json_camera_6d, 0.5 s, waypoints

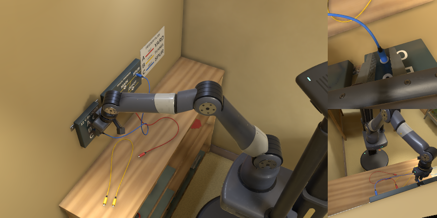R -260 88 1325, -35 50 79, -48 62 -61, 28. Base. Camera 1235, 0 -69 -73
{"arm": {"position": [-0.260, 0.088, 1.325], "rotation": [0.801, 0.598, -0.022, -0.484, 0.625, -0.613], "gripper": 0.028}, "base": [0.000, 0.000, 0.000]}

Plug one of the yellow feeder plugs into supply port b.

{"arm": {"position": [-0.226, 0.099, 1.288], "rotation": [0.878, 0.467, 0.106, -0.284, 0.686, -0.669], "gripper": 0.028}, "base": [0.000, 0.000, 0.000]}
